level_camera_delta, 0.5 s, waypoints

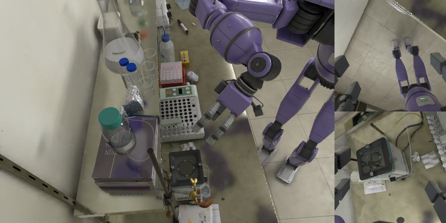R 55 659 392, -61 74 -27, 33 55 77, 128. L 397 485 295, 0 100 0, -74 0 67, 128. Camera 1787, -9 82 57, 99 11 0

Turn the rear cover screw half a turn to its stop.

done
